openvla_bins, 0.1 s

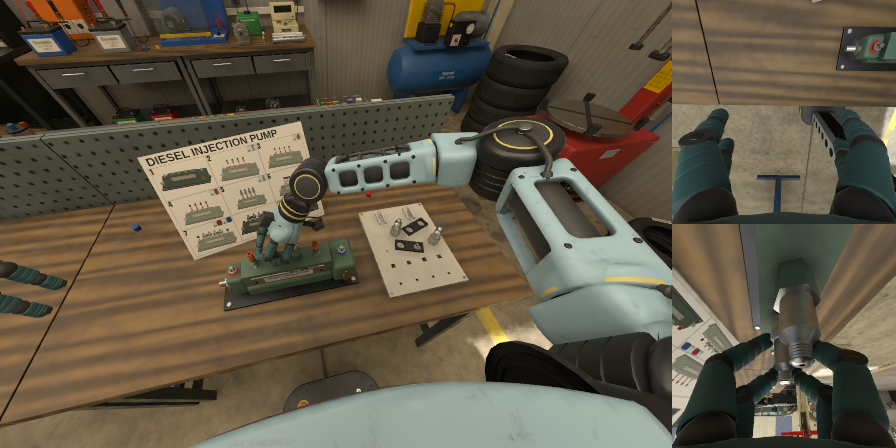R -160 69 519, -53 67 52, 36 73 -58, 20, tips 19 -17 130, 19 19 130, -19 6 130, -19 -3 130. L -444 105 283, 0 62 78, 98 -17 14, 112, tips 19 66 131, 19 -66 131, -19 -66 131, -19 66 131. Base. Head -13 52. Camera 593, 0 -62 -78

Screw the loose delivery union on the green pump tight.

128 127 129 129 140 143 12 128 128 128 128 128 128 128 128 128 128 128 128 128 128 128 128 128 128 255 128 128 128 128 128 128 128 128 128 128 128 128 128 128 128 128 128
